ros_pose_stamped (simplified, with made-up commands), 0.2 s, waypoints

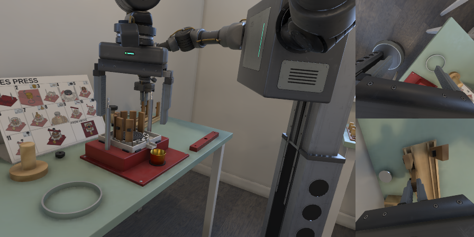R 566 -577 861, 0 0 -100, -95 32 0, 11. L 430 371 1056, 0 0 -100, 99 -11 0, 110. Base. Camera 339 797 1174, 1 -96 -27, -100 -4 9
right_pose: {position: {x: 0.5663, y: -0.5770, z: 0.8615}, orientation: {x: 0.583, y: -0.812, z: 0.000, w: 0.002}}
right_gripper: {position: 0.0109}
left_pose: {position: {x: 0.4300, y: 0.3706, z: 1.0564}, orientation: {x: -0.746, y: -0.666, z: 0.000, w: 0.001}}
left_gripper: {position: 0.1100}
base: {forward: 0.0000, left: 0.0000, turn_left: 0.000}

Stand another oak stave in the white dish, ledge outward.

right_pose: {position: {x: 0.5651, y: -0.5675, z: 0.9239}, orientation: {x: 0.654, y: -0.757, z: 0.000, w: 0.001}}
right_gripper: {position: 0.0000}
left_pose: {position: {x: 0.4301, y: 0.3705, z: 1.0568}, orientation: {x: -0.748, y: -0.663, z: -0.001, w: -0.001}}
base: {forward: 0.0002, left: 0.0000, turn_left: 0.001}
